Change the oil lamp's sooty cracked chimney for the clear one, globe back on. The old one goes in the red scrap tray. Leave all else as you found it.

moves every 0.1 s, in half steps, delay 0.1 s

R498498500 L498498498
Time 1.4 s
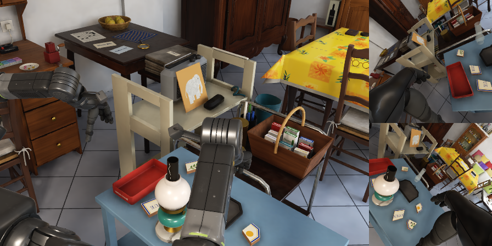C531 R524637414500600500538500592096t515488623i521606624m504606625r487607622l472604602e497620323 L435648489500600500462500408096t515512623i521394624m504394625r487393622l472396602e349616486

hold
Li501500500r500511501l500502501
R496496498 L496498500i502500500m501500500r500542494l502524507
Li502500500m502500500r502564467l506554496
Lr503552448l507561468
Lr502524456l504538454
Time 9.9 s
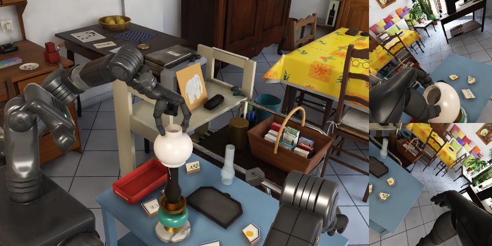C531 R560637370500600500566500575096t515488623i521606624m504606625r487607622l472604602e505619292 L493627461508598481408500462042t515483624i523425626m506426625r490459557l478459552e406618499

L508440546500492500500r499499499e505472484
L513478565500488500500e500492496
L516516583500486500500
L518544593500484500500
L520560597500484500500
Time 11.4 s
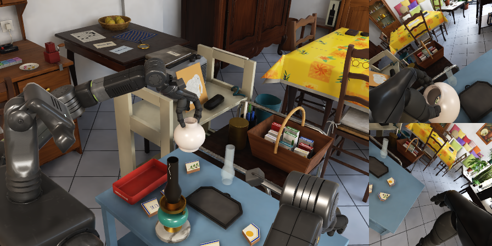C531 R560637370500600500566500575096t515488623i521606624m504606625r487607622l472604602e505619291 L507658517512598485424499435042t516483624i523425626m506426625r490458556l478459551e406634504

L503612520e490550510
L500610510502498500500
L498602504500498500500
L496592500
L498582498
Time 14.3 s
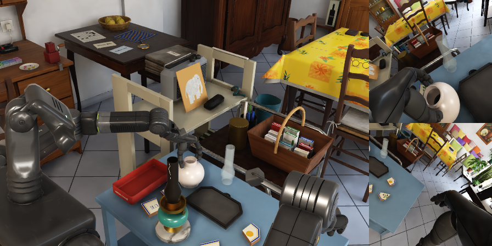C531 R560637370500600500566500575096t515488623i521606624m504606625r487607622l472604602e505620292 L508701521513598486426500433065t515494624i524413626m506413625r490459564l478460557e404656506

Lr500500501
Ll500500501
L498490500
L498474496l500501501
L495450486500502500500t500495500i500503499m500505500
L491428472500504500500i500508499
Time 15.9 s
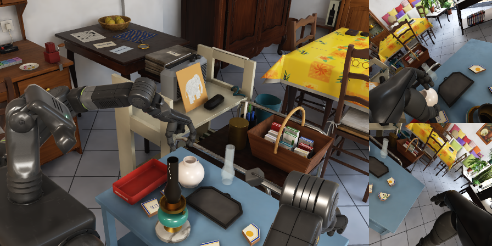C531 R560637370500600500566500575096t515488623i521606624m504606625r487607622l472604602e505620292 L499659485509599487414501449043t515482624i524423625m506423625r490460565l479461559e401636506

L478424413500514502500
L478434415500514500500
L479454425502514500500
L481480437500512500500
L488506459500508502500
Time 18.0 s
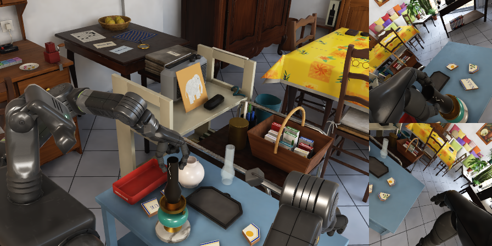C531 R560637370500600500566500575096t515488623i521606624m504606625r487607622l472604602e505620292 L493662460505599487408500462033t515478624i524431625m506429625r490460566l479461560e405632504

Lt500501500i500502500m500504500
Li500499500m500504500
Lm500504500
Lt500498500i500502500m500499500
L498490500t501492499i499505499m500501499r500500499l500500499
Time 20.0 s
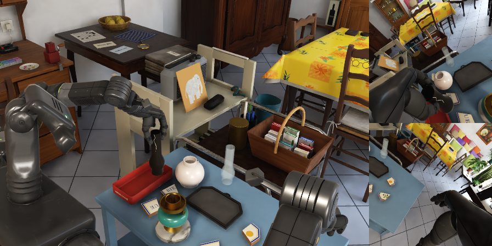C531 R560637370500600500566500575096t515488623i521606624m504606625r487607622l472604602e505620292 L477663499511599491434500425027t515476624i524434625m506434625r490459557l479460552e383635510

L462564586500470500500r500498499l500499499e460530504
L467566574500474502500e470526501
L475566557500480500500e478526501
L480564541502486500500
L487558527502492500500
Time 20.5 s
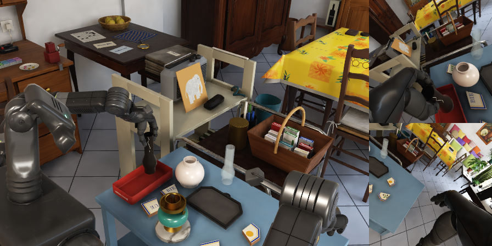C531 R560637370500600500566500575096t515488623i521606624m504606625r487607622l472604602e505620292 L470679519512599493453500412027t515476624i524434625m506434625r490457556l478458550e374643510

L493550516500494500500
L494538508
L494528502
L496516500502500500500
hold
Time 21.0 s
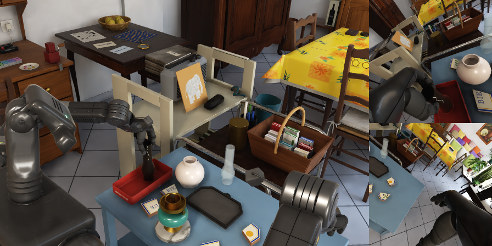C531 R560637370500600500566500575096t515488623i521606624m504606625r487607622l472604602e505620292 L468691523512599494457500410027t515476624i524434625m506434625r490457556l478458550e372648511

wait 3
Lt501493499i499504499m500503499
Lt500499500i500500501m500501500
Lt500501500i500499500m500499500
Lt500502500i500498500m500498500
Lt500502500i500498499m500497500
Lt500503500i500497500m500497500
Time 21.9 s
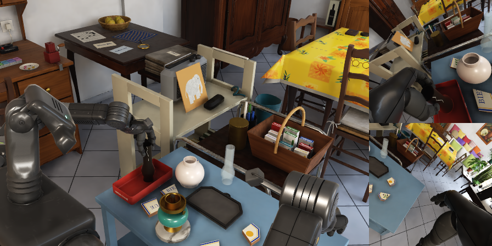C531 R560637370500600500566500575096t515488623i521606624m504606625r487607622l472604602e505620292 L468691523512599495457500410031t515479624i524432626m506432625r490457556l478458550e372649511

Lt500508500i500490500m500491500r500501504l500501503
L498496500t500506500i500490500m500491500
Lt500503500r500502507l501502506
Ll500501503
L498490500r500499503
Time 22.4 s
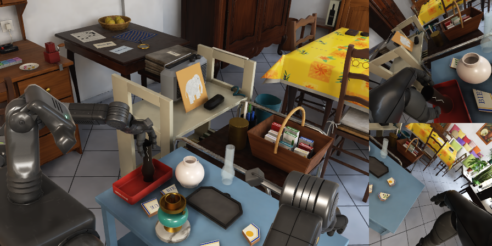C531 R560637370500600500566500575096t515488623i521606624m504606625r487607622l472604602e505620292 L468691523512599495457500410048t514485624i524422625m506422625r490459561l479460555e372649511

L498474500r500500502l500500502
L502450500r500500502
L508426500498498498500e514464499
L526414499498496496500r500501501l500500502
L550416500496494492500r500501501
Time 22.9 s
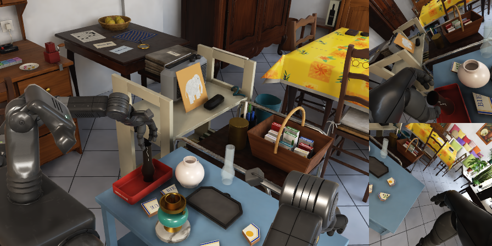C531 R560637370500600500566500575096t515488623i521606624m504606625r487607622l472604602e505620292 L469681523513599494458500409048t514485624i524421625m506422625r490459565l478460558e373645511

L576440499495492488500
L596466500493488486500l501501501
L608490499493486484500
L612504499495486482500e595504484
L614510497495486480500e595506478
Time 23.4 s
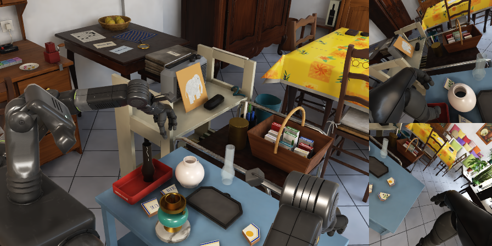C531 R560637370500600500566500575096t515488623i521606624m504606625r487607622l472604602e505620292 L491671523523597491466499406048t514485624i524421625m506422625r490460566l479461560e391640509

L614510497495486480500e595508472
L614510497495486480500e596512464
L612510499497486480500e598512457
L612512497497486480500
L610514497497486482500
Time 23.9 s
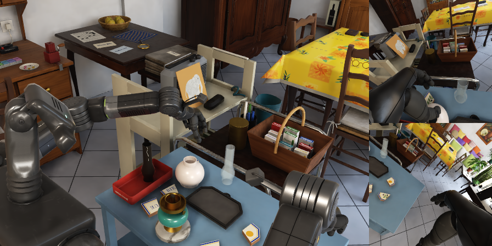C531 R560637370500600500566500575096t515488623i521606624m504606625r487607622l472604602e505620292 L520674522538592490477499403048t514485624i524421625m506422625r490460566l479461560e414642502

L602512497499486482500
L586512498499488484500
L564512499499490486500
L542512500
L522508501502496494500
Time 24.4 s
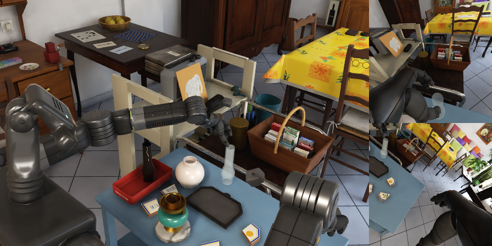C531 R560637370500600500566500575096t515488623i521606624m504606625r487607622l472604602e505620292 L542677521550586492486499401048t514485624i524421625m506422625r490460566l479461560e435645486

L508504502
hold
hold
hold
L496514500
L496532498
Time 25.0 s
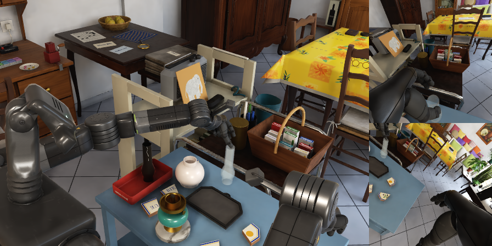C531 R560637370500600500566500575096t515488623i521606624m504606625r487607622l472604602e505620292 L544678522551586493487500401048t514485624i524421625m506422625r490460566l479461560e438646483

L496558498
L496568498500500500500t501497500i500503500m500502500
L496570500t501495500i500505500m500505500
L496558500i500505500e502524498
L496542498t500496500i500505500m500505500
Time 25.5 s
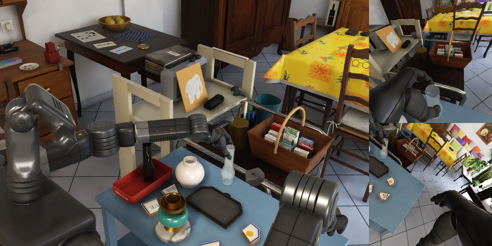C531 R560637370500600500566500575096t515488623i521606624m504606625r487607622l472604602e505620292 L544693522551586493487500401041t515481624i524425625m506425625r490460566l479461560e438653483

L496528498t500496500i500505500m500505500
L496514500t500496500i500505500
Lt500496500i500505500m500505500
Lt500496500i500505500m500505500
Lt500501500i500501500
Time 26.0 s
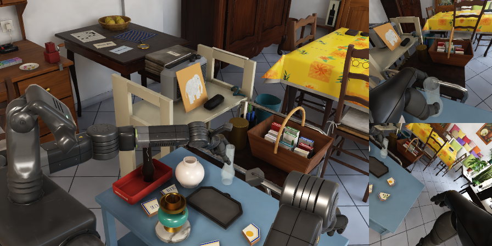C531 R560637370500600500566500575096t515488623i521606624m504606625r487607622l472604602e505620292 L544699521551586493487500401030t515477625i524432626m506432625r490460566l479461560e438656483

Lt500497499i499502499m500500499
Lt500491498i499504499m500502499r500499499l500499498
Lt501485496i499506498m500504498r500500497l501500497
L496488498t501485496i499507498m500506498l501500497
L496472498t501486497r500500497l501500497
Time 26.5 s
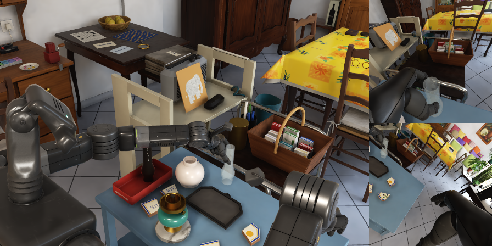C531 R560637370500600500566500575096t515488623i521606624m504606625r487607622l472604602e505620292 L544699521551586493487500401027t515475624i524433625m506433625r490460564l479461558e438656483

L492450492500504500500i499508498r500500497
L483432483500508500500r500500497l500500498
L471420471500516500500r500500497l500500498
L458416456500524500500
L445422440500530502500r500499497l500499498e432468555
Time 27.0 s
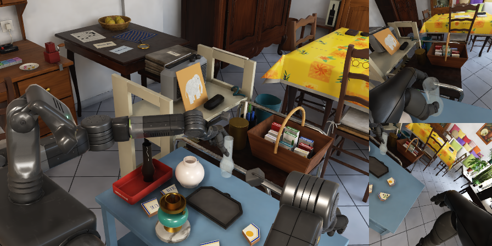C531 R560637370500600500566500575096t515488623i521606624m504606625r487607622l472604602e505620292 L540685517550586490480500402027t515475624i524433625m506433625r491460560l479461554e433651489

L437430429500536502500e430470551
L432440423500540502500e428478545
L430446421500542502500r499499499l500499499e432484539
L430448419498542502500e437486533
L430448419498542502500e443484527
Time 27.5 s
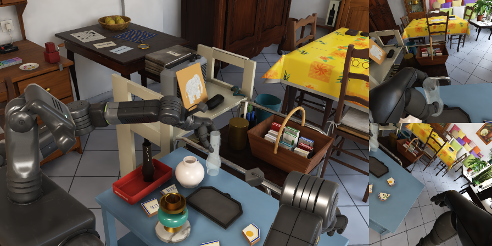C531 R560637370500600500566500575096t515488623i521606624m504606625r487607622l472604602e505620292 L525670500544587477452501412027t515475624i524433625m506433625r490459557l479459552e416645501

L430446419498544500500t502487497m500506498r500499499l500499499e447484522
L432448419500542500500e451484518
L432448419500542502500
L432448419500542502500
L432450419500542502500
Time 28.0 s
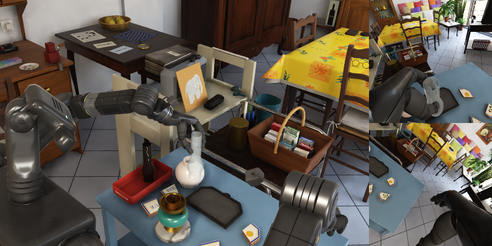C531 R560637370500600500566500575096t515488623i521606624m504606625r487607622l472604602e505620292 L509658480533587464425501434027t516475624i524433625m506433625r490458556l478458551e403641506

L434456423500540502500
L443476431500536502500
L453504444498530500500e480508505
L464530460498522500500
L477546477498512500500
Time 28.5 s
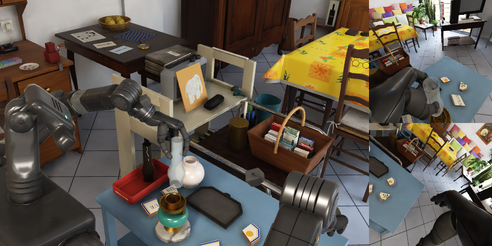C531 R560637370500600500566500575096t515488623i521606624m504606625r487607622l472604602e505620292 L495653463521587456409500458027t516475624i524433625m506433625r490458556l478458551e397640508

L487548489500506500500
L496538496500504500500
L498522498500502500500
hold
hold
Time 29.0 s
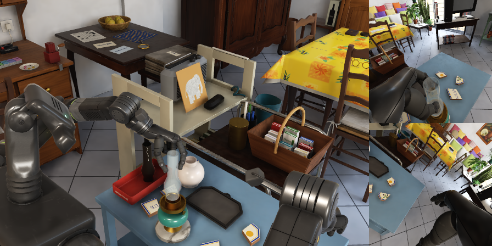C531 R560637370500600500566500575096t515488623i521606624m504606625r487607622l472604602e505620292 L493663461518587455407500462027t516475624i524433625m506433625r490458556l478458551e394646509

hold
L498500500
L500504500
L500512500
L498516500
L498516500
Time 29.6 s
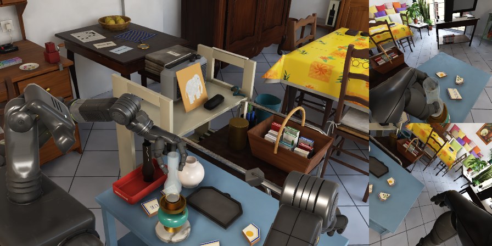C531 R560637370500600500566500575096t515488623i521606624m504606625r487607622l472604602e505620292 L493664461518587455408500462027t516475624i524433625m506433625r490458556l478458551e394647509

L498514500
L498514500
L496512500
L496508500
hold
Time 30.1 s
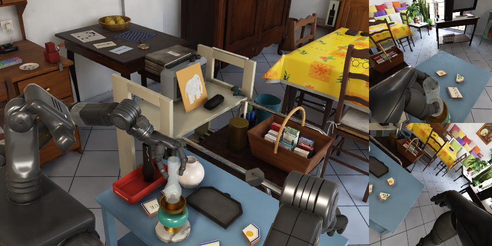C531 R560637370500600500566500575096t515488623i521606624m504606625r487607622l472604602e505620292 L493668461518587455408500462027t516475624i524433625m506433625r490458556l478458551e394649509

hold
L498500500t500490498i499505499m499505499r500499500
L498498500t500497500i500502500m500502500
Lt500501500i500499500m500499500r500501500
Lt500501500i500499500r500501500
Lt500501500i500498500m500498500
Lt500502500i500497500m500497500
Lt500506500i500494500m500493500r500500501l500501501
Lt500511500i500489500m500488500r500502503
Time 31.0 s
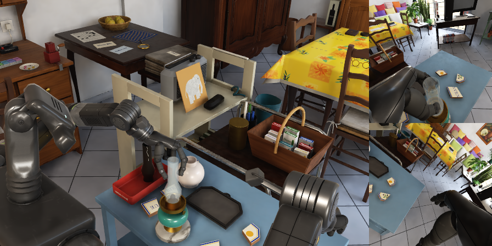C531 R560637370500600500566500575096t515488623i521606624m504606625r487607622l472604602e505620292 L493668461518587455408500462032t516478624i524430625m506431625r490458556l478458551e394649509

Lt500514500i500485500m500484500r500501506l501502505
Ll500501503
Lr500500503l501501506
L498498500t499502500r500500502
Lr500500502l501501504
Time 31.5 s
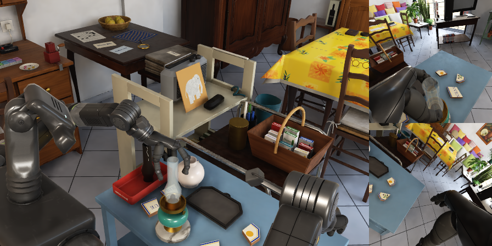C531 R560637370500600500566500575096t515488623i521606624m504606625r487607622l472604602e505620292 L493668461518587455408500462064t516492624i524414625m506413625r490460562l478460556e394650509

L498490500r500500502
L498474500r500500502
L498450502r500500502
L498428504
L501414516502496502500e512446495
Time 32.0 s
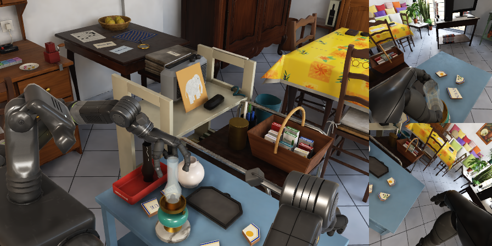C531 R560637370500600500566500575096t515488623i521606624m504606625r487607622l472604602e505620292 L493664461518587455408500462065t515493624i524414625m506413625r490460565l479461560e394647509

L505408532504494502500e512438493
L510424554508490504500
L513454571510488504500
L518490587512486505500
L520524595512484505500
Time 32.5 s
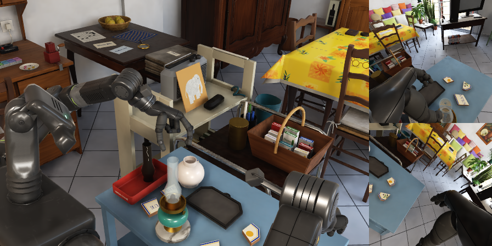C531 R560637370500600500566500575096t515488623i521606624m504606625r487607622l472604602e505620292 L495646470519590460410500457065t515493624i524414625m506413625r490460566l479461560e397636507

L520548595512484505500
L518566589510484506500
L518576581510486506500
L516584577510486506500e502528502
L515586571510486506500e502526502
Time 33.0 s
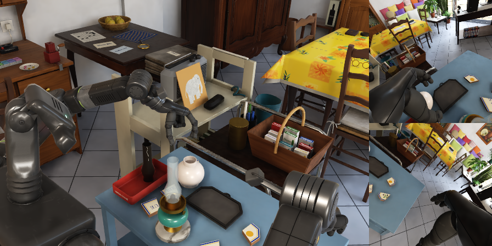C531 R560637370500600500566500575096t515488623i521606624m504606625r487607622l472604602e505620292 L501658493518594471416500446065t515493624i524414625m506413625r490460566l479461560e398640508

L515586571510486506500
L515586569510488506500
L515584569508488506500
L513580563508488506500
L513568555506490504500
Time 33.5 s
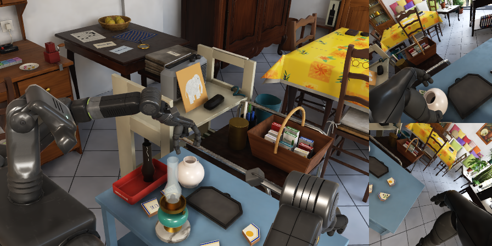C531 R560637370500600500566500575096t515488623i521606624m504606625r487607622l472604602e505620292 L505680510516597480422500437065t515493624i524414625m506413625r490460566l479461560e400647507

L508550544506492502500
L505534530504494502500
L501518518
hold
hold
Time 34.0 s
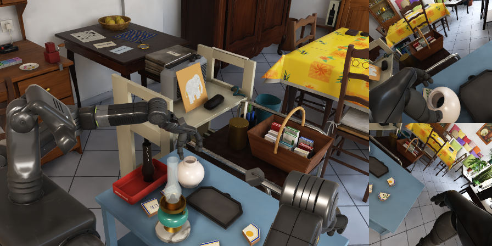C531 R560637370500600500566500575096t515488623i521606624m504606625r487607622l472604602e505620292 L508692521514598484426500432065t515493624i524414625m506413625r490460566l479461560e403653506

L498498500
hold
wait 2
L498508498
L498520498e500504498
L498532498
